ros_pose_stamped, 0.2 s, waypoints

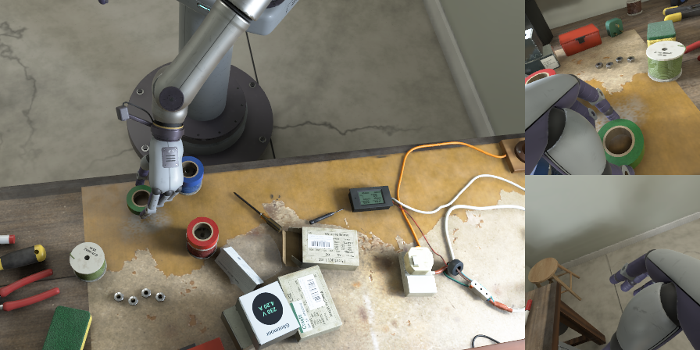R 481 -12 264, 66 36 -66, 27 -93 -24, 106, tips 16 -12 136, 28 115 137, 6 116 138, -18 116 134. L 662 285 20, 27 -22 -94, -62 -79 0, 28, tips 15 -16 137, 26 -88 138, 6 -33 91, -11 -29 80. Camera 1093 673 1199, -46 -16 -87, -53 84 13
right_pose: {position: {x: 0.4812, y: -0.0115, z: 0.2639}, orientation: {x: -0.906, y: -0.081, z: -0.380, w: 0.166}}
right_gripper: {position: 0.1056}
right_thumb: {thumb_x: 0.0164, thumb_y: -0.0121, thumb_z: 0.1357}
right_index: {index_x: 0.0284, index_y: 0.1147, index_z: 0.1373}
right_middle: {middle_x: 0.0055, middle_y: 0.1158, middle_z: 0.1379}
right_ring: {ring_x: -0.0176, ring_y: 0.1158, ring_z: 0.1339}
left_pose: {position: {x: 0.6623, y: 0.2854, z: 0.0198}, orientation: {x: 0.930, y: -0.320, z: 0.169, w: 0.060}}
left_gripper: {position: 0.0282}
left_thumb: {thumb_x: 0.0154, thumb_y: -0.0157, thumb_z: 0.1368}
left_index: {index_x: 0.0258, index_y: -0.0876, index_z: 0.1384}
left_middle: {middle_x: 0.0055, middle_y: -0.0332, middle_z: 0.0906}
left_ring: {ring_x: -0.0109, ring_y: -0.0289, ring_z: 0.0800}

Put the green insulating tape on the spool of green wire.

right_pose: {position: {x: 0.4812, y: -0.0114, z: 0.2640}, orientation: {x: -0.906, y: -0.081, z: -0.380, w: 0.166}}
left_pose: {position: {x: 0.6623, y: 0.2854, z: 0.0309}, orientation: {x: 0.930, y: -0.321, z: 0.169, w: 0.060}}
left_gripper: {position: 0.0132}
left_thumb: {thumb_x: 0.0173, thumb_y: -0.0292, thumb_z: 0.1356}
left_index: {index_x: 0.0248, index_y: -0.0741, index_z: 0.1363}
left_middle: {middle_x: 0.0055, middle_y: -0.0322, middle_z: 0.0856}
left_ring: {ring_x: -0.0109, ring_y: -0.0279, ring_z: 0.0750}
